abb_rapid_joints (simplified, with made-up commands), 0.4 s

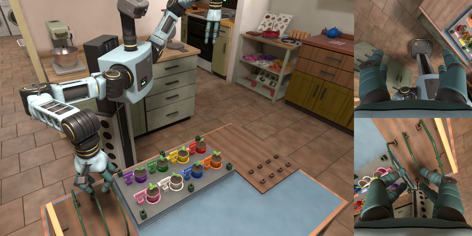R joints 78 124 -71 102 -82 98 -42, 213 -612 215, -1 0 -100, -93 -36 1, 27, tips 19 -22 131, 19 21 131, -19 21 131, -19 -21 131. L joints 158 30 -127 80 -37 106 -52, 415 185 464, 0 0 -100, 0 -100 0, 112, tips 19 66 131, 19 -66 131, -19 -66 131, -19 66 131. Torso joints 686. Base. Camera 555 -958 753, -22 79 -57, 96 28 1
T_ROB_R: MoveAbsJ [78.2,124.3,-70.7,102.0,-82.0,98.4,-42.0], v10, fine, tool0;
T_ROB_R: g_MoveTo 26.8;
T_ROB_R: Set_thumb [18.6,-21.5,130.7];
T_ROB_R: Set_index [18.6,21.5,131.1];
T_ROB_R: Set_middle [-18.6,20.9,130.7];
T_ROB_R: Set_ring [-18.6,-21.0,130.5];
T_ROB_L: MoveAbsJ [158.0,29.6,-127.1,80.1,-36.7,106.0,-51.5], v10, fine, tool0;
T_ROB_L: g_MoveTo 111.7;
T_ROB_L: Set_thumb [18.6,66.1,131.0];
T_ROB_L: Set_index [18.6,-66.1,131.0];
T_ROB_L: Set_middle [-18.6,-66.1,131.0];
T_ROB_L: Set_ring [-18.6,66.1,131.0];
Set_torso [686.3];
Set_base [0.0,0.0,0.0];

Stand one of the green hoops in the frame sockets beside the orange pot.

T_ROB_R: MoveAbsJ [80.1,125.1,-73.0,108.1,-81.7,96.9,-57.7], v80, fine, tool0;
T_ROB_R: g_MoveTo 27.0;
T_ROB_R: Set_thumb [18.6,-21.8,130.7];
T_ROB_R: Set_index [18.6,22.5,131.1];
T_ROB_R: Set_middle [-18.6,22.0,130.6];
T_ROB_R: Set_ring [-18.6,-22.0,130.4];
T_ROB_L: MoveAbsJ [158.0,29.5,-127.1,80.0,-36.7,106.0,-51.5], v10, fine, tool0;
Set_base [0.1,0.1,0.0];
